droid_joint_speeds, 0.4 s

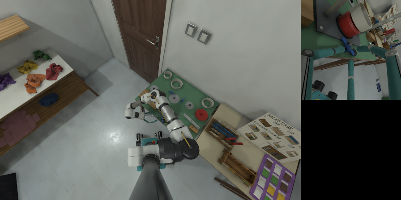R joints 86 -13 -135 78 -78 114 68, 321 -95 48, -12 -92 -37, -87 -8 48, 33, tips 0 -23 200, 20 11 199, -20 12 199. Torso joints 318. Base. Camera 89 -5 1079, 39 -4 -92, -9 -100 0

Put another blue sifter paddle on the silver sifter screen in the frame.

[-0.06, 0.03, 0.05, -0.03, -0.07, 0.05, 0.00, 0.81, 0.000, 0.000, 0.000, 0.000, 0.000, 0.000, 0.000, 0.000, 0.000, 0.000, 0.000, 0.000, 0.000]
